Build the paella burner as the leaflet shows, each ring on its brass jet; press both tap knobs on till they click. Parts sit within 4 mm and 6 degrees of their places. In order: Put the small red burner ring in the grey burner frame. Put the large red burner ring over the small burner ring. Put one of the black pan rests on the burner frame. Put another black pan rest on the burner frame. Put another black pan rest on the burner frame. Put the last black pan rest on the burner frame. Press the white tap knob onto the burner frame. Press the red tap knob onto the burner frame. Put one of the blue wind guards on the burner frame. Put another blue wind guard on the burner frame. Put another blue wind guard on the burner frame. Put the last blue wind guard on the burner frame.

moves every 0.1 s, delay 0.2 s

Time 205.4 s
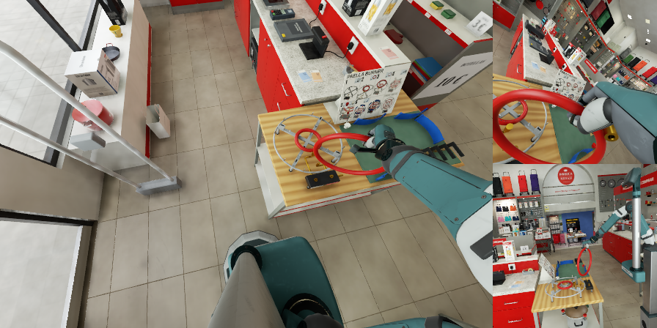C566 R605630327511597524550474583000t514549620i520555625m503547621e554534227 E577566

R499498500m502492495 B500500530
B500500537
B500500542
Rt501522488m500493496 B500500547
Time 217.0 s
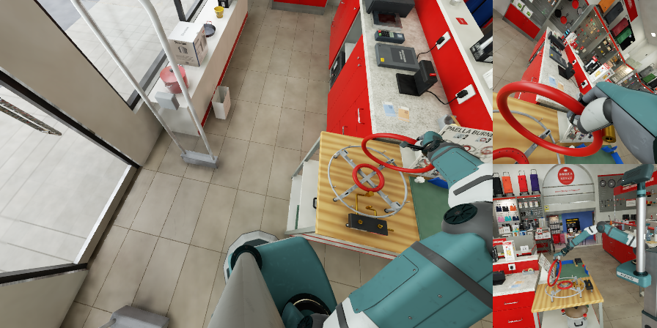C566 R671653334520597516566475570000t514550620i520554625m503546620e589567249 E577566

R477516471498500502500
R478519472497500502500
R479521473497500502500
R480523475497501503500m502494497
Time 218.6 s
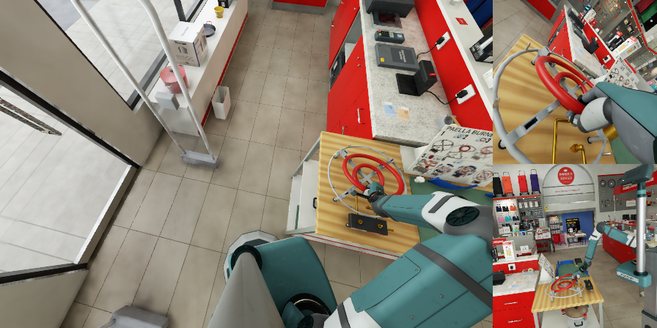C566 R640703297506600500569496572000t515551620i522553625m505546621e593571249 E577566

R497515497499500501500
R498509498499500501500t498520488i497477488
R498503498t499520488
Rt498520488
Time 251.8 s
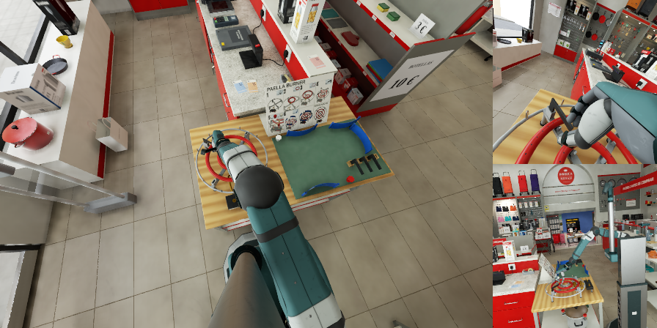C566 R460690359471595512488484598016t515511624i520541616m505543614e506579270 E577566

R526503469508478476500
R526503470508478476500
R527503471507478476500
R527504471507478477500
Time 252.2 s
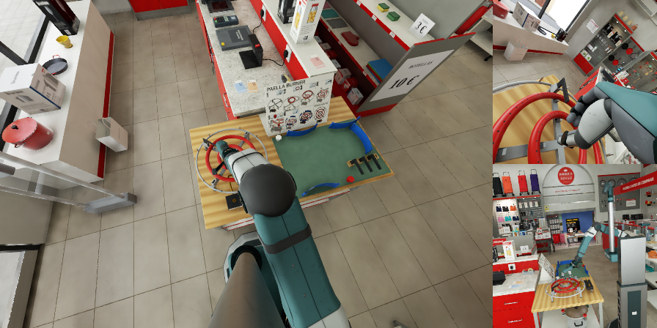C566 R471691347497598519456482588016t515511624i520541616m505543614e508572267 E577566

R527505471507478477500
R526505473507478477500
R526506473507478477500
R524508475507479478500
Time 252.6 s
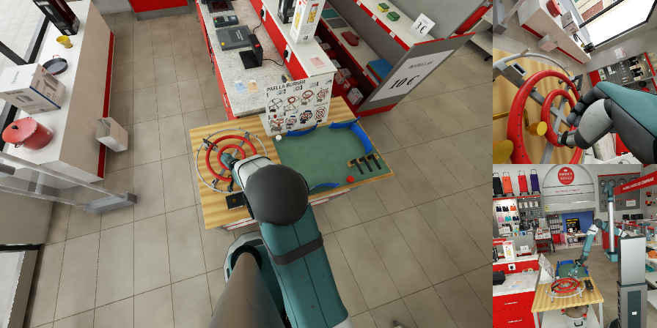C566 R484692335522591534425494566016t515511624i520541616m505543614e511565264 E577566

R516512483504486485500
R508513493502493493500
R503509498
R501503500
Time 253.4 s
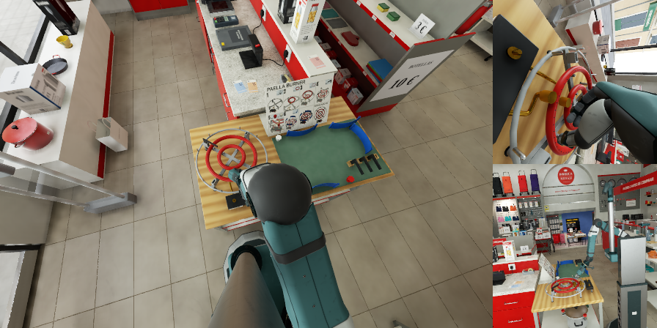C566 R494697325536577552410515540016t515511624i520541616m505543614e512566265 E577566

B507500500
B512500501
B518500501
B524500502
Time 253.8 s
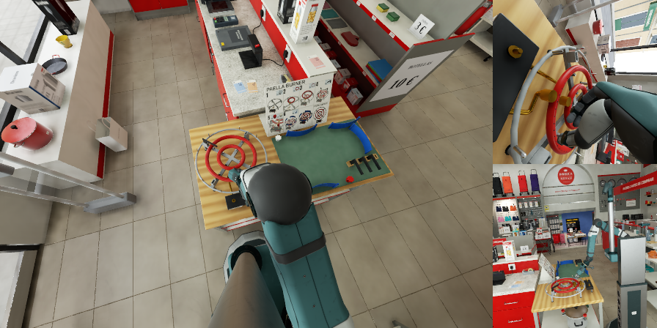C566 R495697325536577552410515540016t515511624i520541616m505543614e512566265 E577566

B528500502
B533500502
B538500502
B542500503
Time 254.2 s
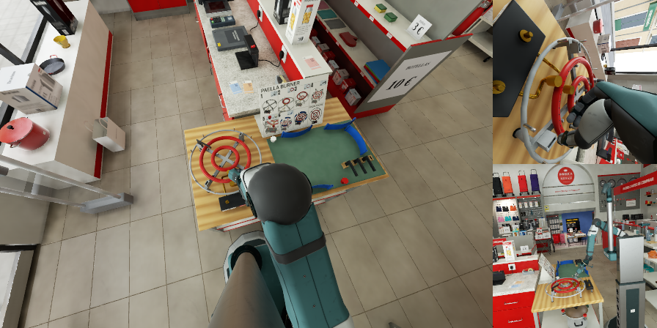C566 R494697325536577552410515540016t515511624i520541616m505543614e512566265 E577566

B546500503
B550500503
B554500504
B558500504
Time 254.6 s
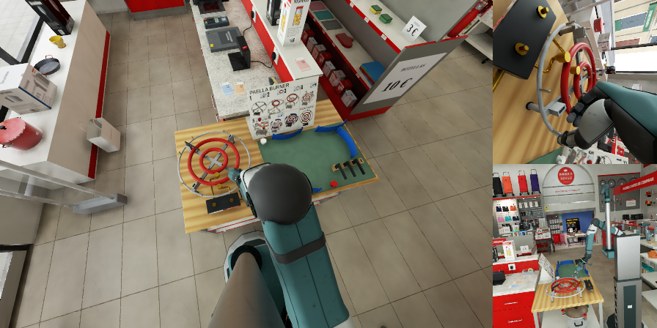C566 R494697325536577552410515540016t515511624i520541616m505543614e512566265 E577566

B561500504
B564500504
B566500504
B568501504
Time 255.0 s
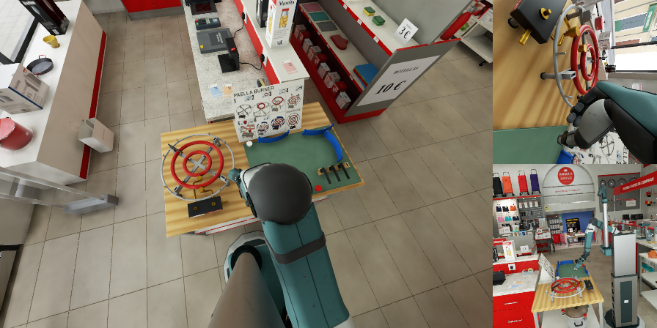C566 R494697325536577552410515540016t515511624i520541616m505543614e512566265 E577566

B570501505
B572500503
B573500502
B574500504
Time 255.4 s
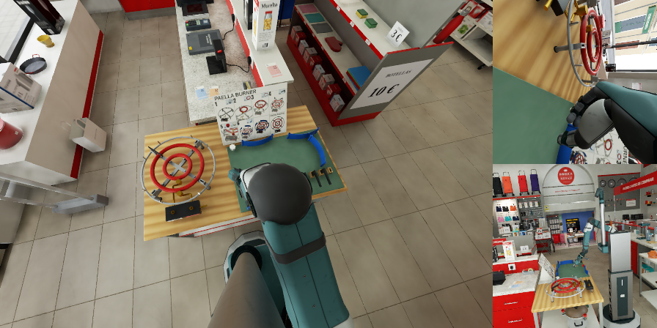C566 R494697325536577552410515540016t515511624i520541616m505543614e512566265 E577566

B574501505
B574501505
B573500503
B572500503
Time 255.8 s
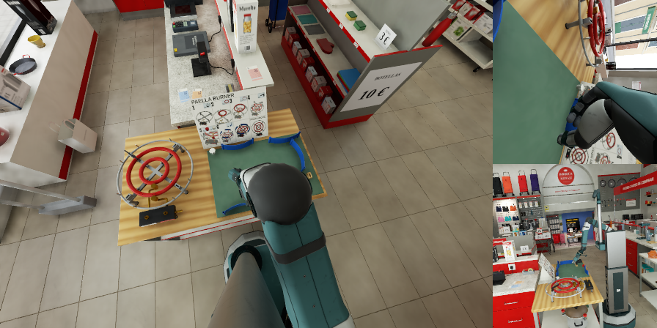C566 R494697325536577552410515540016t515511624i520541616m505543614e512566265 E577566

B571500505
B571501505
B568501504
B565500502
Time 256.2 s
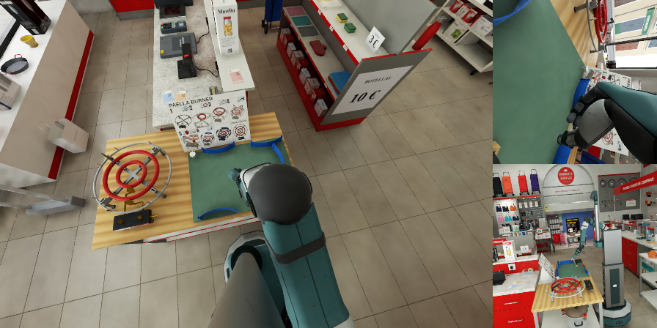C566 R494697325536577552410515540016t515511624i520541616m505543614e512566265 E577566

B563500502
B560500504
B557500504
B553500503
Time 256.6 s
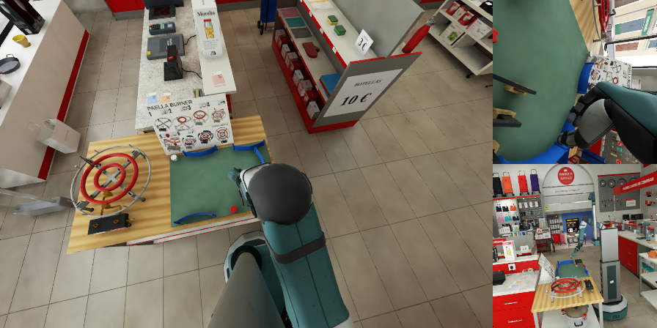C566 R494697325536577552410515540016t515511624i520541616m505543614e512566264 E577566

B550500503
B546500503
B541500503
B536500502
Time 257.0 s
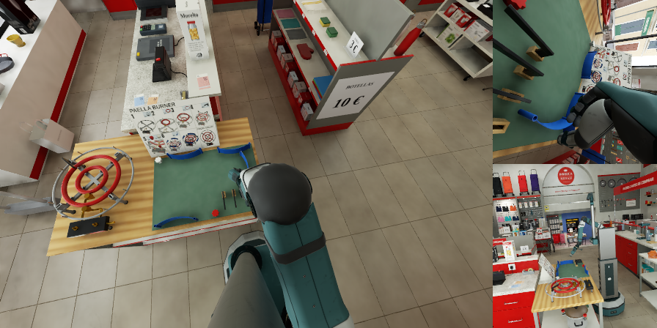C566 R494697325536577552410515540016t515511624i520541616m505543614e514566265 E577566

B532500502
B527500502
B522500502
B517500501
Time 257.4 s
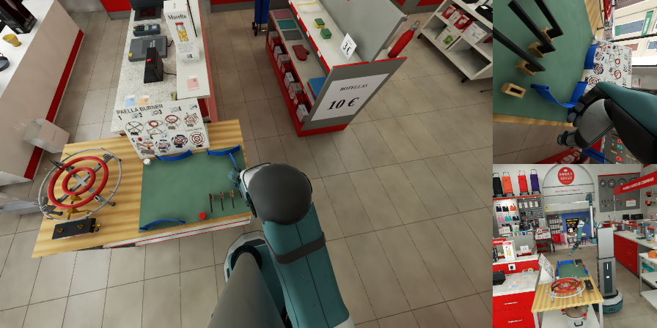C566 R494697325536577552410515540016t515511624i520541616m505543614e513566265 E577566

B512500500
B506500500
B502500503
B500500513
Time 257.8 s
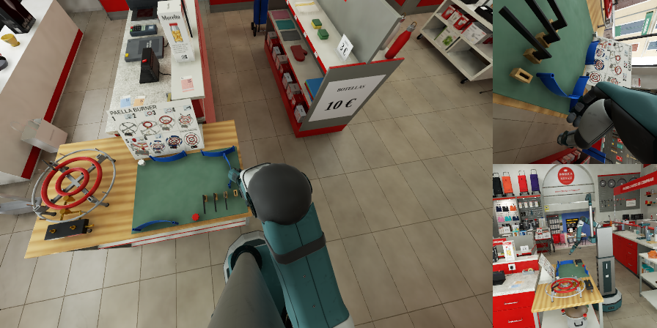C566 R494697325536577552410515540016t515511624i520541616m505543614e512566264 E577566

B500500528
B500500542
R499500499 B500500554
B500500564
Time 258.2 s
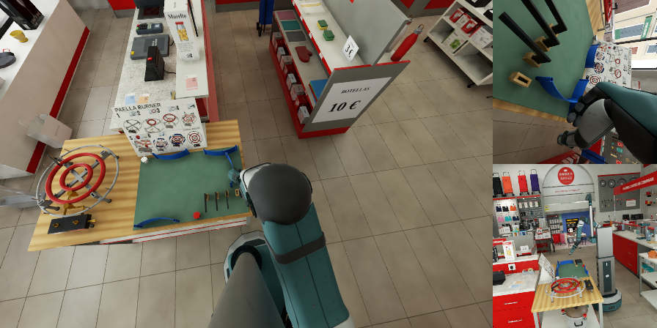C566 R494697325536577552410515540016t515511624i520541616m505543614e512566264 E577566

B500500570
B500500570
B500500568
B500500564
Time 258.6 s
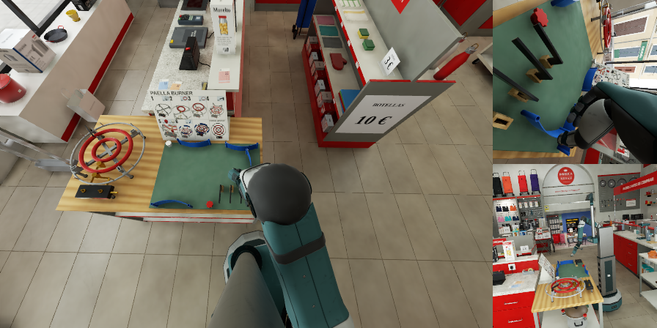C566 R494698324536577552409515540016t515511624i520541616m505543614e512566264 E577566

B500500556
B500500544
B500500530
B500500514
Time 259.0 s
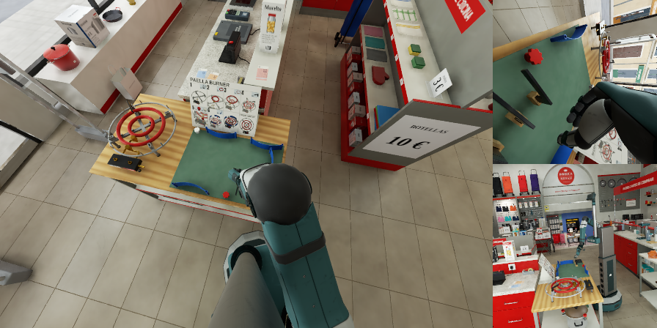C566 R494698324536577552410515540016t515511624i520541616m505543614e511566264 E577566

R501500500
hold
hold
hold
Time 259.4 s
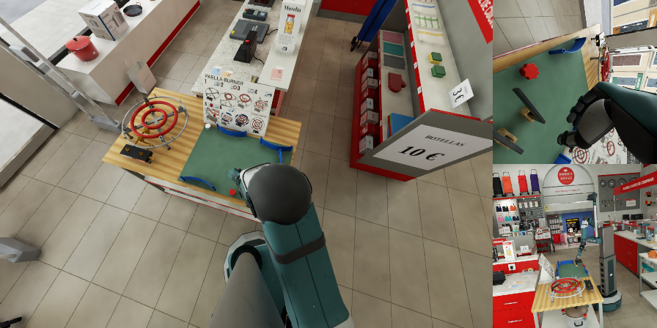C566 R494698325536577552410515540016t515511624i520541616m505543614e512566265 E577566

R500513498
R501527497501500501500
R501530497
R500526499
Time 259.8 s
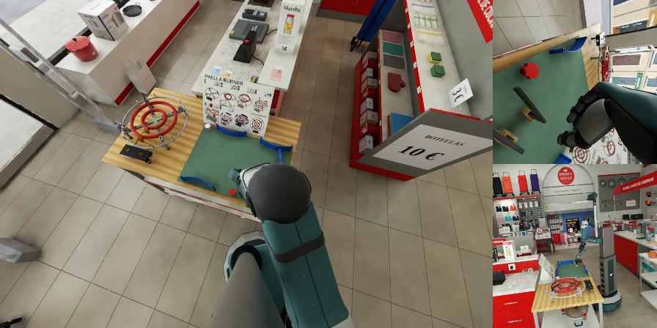C566 R494700324536577552410515540016t515511624i520541616m505543614e511568266 E577566

R500522499
R500519499
R502514499500500500500
R504509499
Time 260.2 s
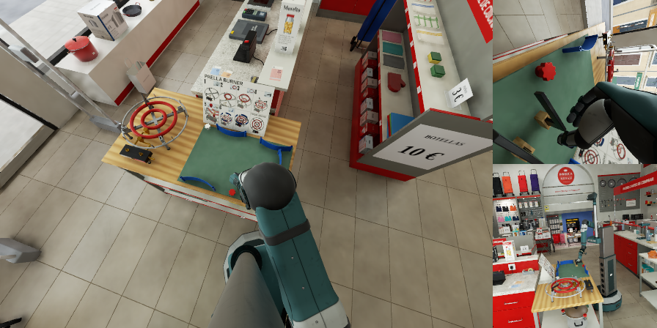C566 R495712324536577553410514540016t515511624i520541616m505543614e509578271 E577566

R504504499
R504501499500500500500
hold
R501500500500500500500
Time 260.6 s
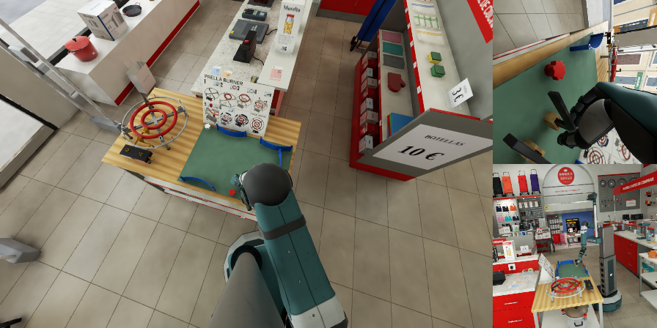C566 R496716323536577553410514541016t515511624i520541616m505543614e509582272 E577566

hold
hold
Rt500517500
Rt499519501
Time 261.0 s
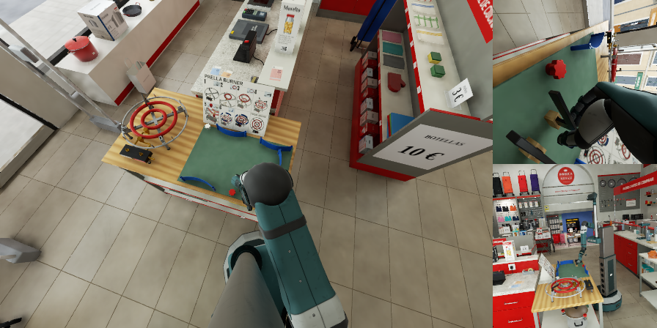C566 R496716323536577553410515541016t515511624i520541616m505543614e510582273 E577566

Rt501524498
Rt503524496
Rt504529491
Rt504532488i500497499m500498499
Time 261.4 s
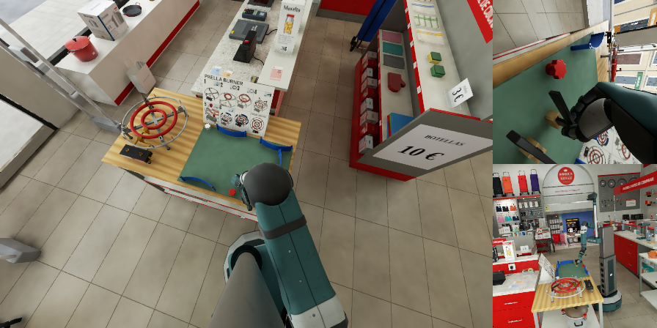C566 R496716323536577553410515541001t514526625i520542616m505543614e510582273 E577566

R499501500t504532487i500494497m500495497
Rt503531487i499491495m501492495
Ri499488493m501489493
Ri499487492m502488492
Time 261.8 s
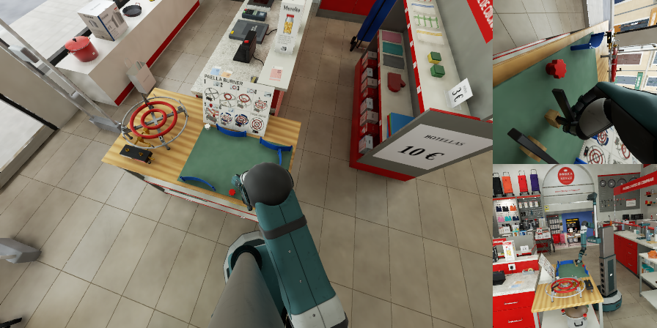C566 R497716323536577553410515541000t514531625i520545618m505546616e510582273 E577566

hold
hold
R500494500
R500488500
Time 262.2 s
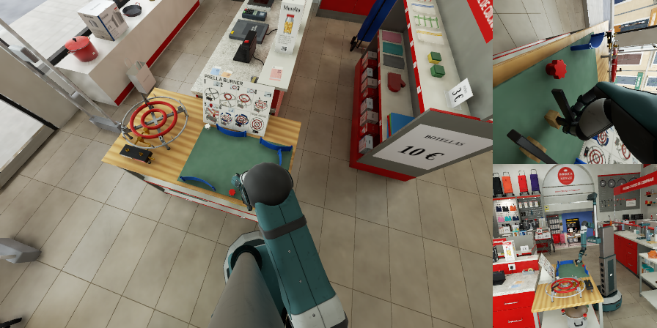C566 R496716323536577553410515541000t514529625i521543617m504545616e510582273 E577566

R499481500
R501476502
R508475515500503500500
R516477528499505500500t504532487i499497498m501498498
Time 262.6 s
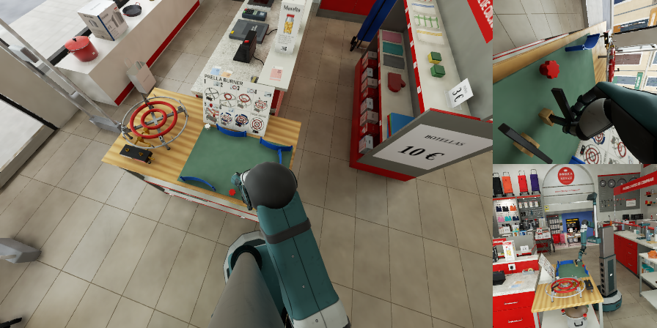C566 R497708324536577553410515541000t514529625i521543617m504545616e511575270 E577566

R523482538499507500500i499495496m501496496
R527486543500508500500t503531487i500493494m500494494
R531488543500508500500i500488491m499490491
R533489542499508500500t502530488i500486491m500487490
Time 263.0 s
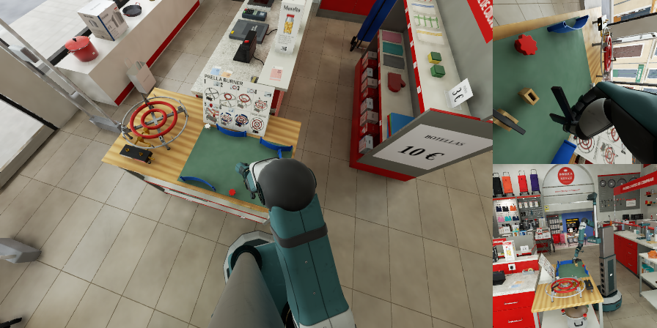C566 R504701336541577549414515548000t515532624i520546618m505547616e516571269 E577566

R534489540499508500500i500487493
R536489539500508500500
R538490537500508500500
R539490535499507500500
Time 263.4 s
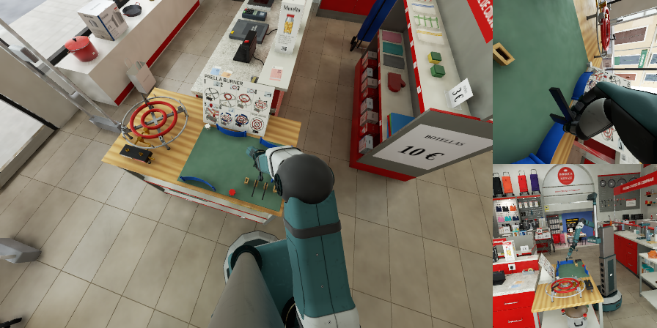C566 R518697354546578543420516558000t514531625i520545617m505546615e525573272 E577566

R540489534500507500500
R541490532500507500500
R543490531500507500500
R544490529500507500500
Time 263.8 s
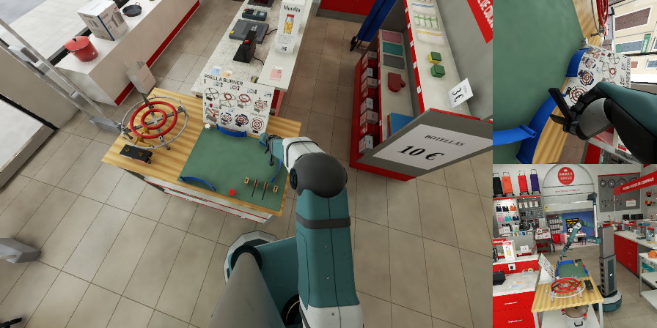C566 R538692372551578536428516568000t514531625i521544617m505546615e536579276 E577566

R545490528500507500500
R546490527500507500500
R547490525499507500500
R546490522500507500500
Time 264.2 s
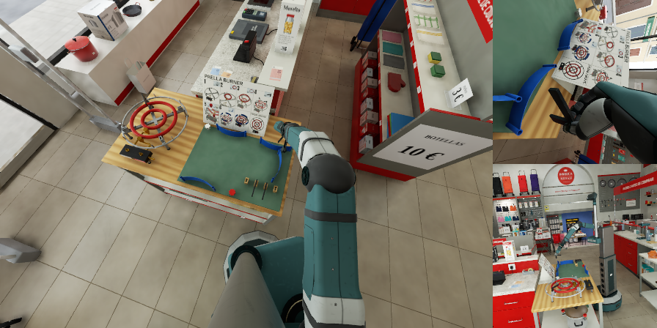C566 R555689382554578530435517574000t514531625i521544617m505546615e542584278 E577566

R538493517500505500500
R528495511500504500500
R515497505
hold
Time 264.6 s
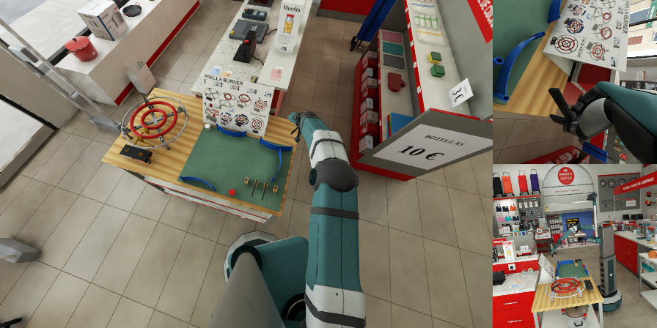C566 R573685391557579524442518579000t514531625i521544617m505546615e550594280 E577566

R500499500
hold
R501499499
B500500493
B500500480
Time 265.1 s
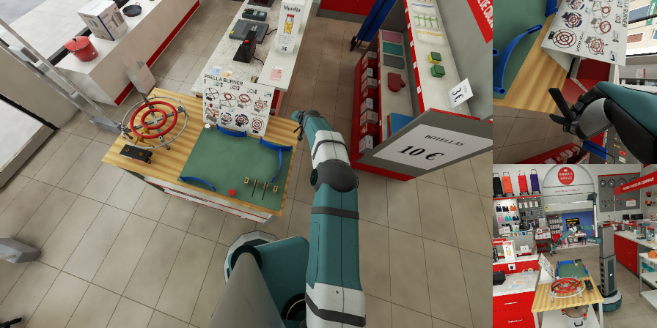C566 R576685392557579524443517580000t514531625i521544617m505546615e552597280 E577566

B500500465
R502500500 B500500452
R502500499 B500500441
R501499499 B500500433
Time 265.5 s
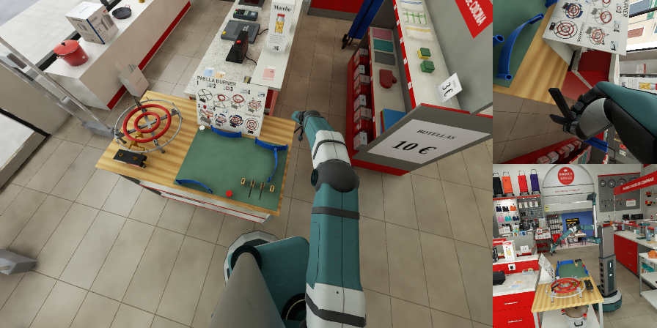C566 R576685392557579524443517580000t514531625i521544617m505546615e552596280 E577566

B500500429
B500500428
R500500499 B500500431
R500499499500500500500 B500500435
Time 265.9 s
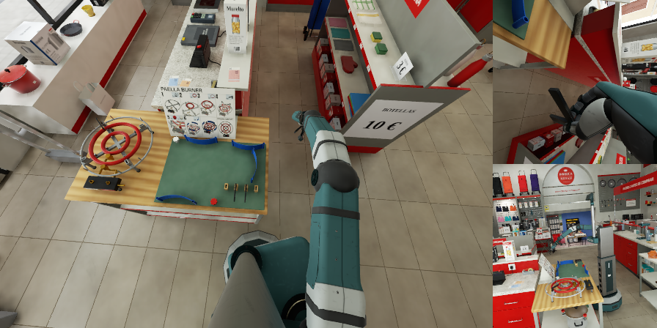C566 R576685392557579524443517580000t514531625i521544617m505546615e552596280 E577566

B500500443
B500500453
R499500500 B500500467
R498500500 B500500481
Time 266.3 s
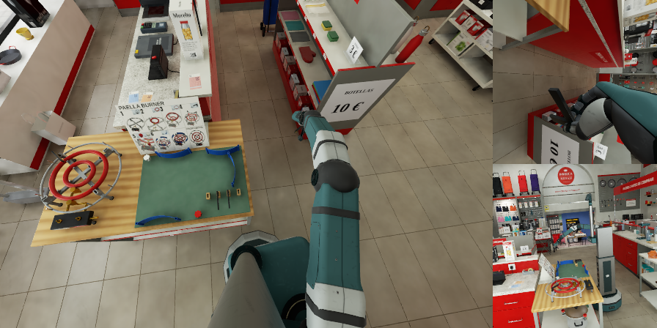C566 R576685392557579524443517580000t514531625i521544617m505546615e552596280 E577566

hold
R499499500 B496500500
R499499500 B491500501
B486500500
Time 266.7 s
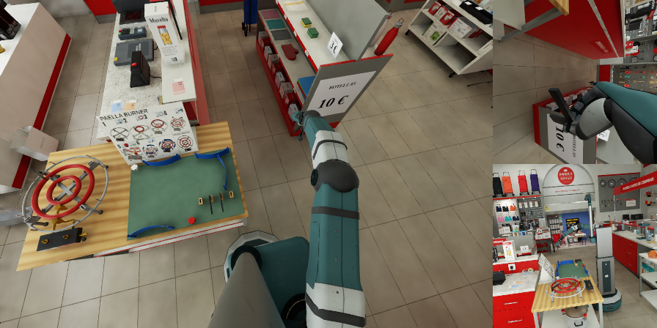C566 R576685392557579524443517580000t514531625i521544617m505546615e552597280 E577566

B481500500
B476500500
B472500500
B467500500
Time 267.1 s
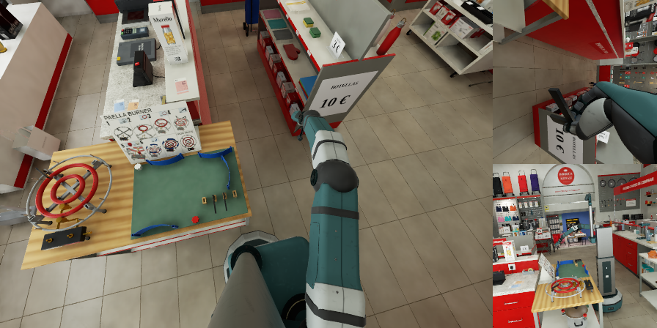C566 R575685392557579524443517580000t514531625i521544617m505546615e550597280 E577566

B462500500
B458500500
B454500500
B449500500
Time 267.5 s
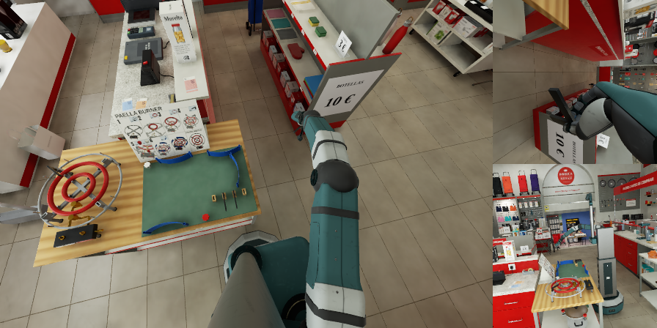C566 R576685392557579524443517580000t514531625i521544617m505546615e551597280 E577566

B445500500
B443500500
B440500500
B437500500
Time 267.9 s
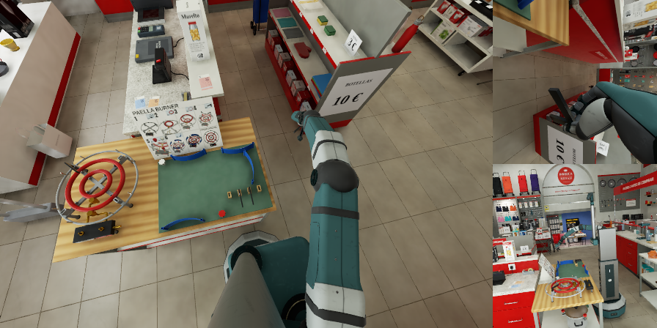C566 R576685392557579524443517580000t514531625i521544617m505546615e552597280 E577566

B434500500
B431500500
B430500499
B429500499
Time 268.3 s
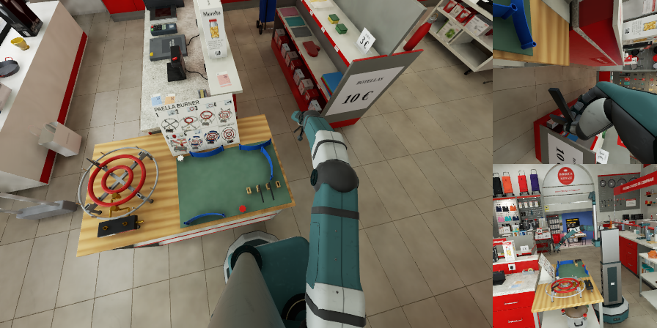C566 R576685392557579524443517580000t514531625i521544617m505546615e551597280 E577566

B428500500
B426500500
B426500500
B426500500
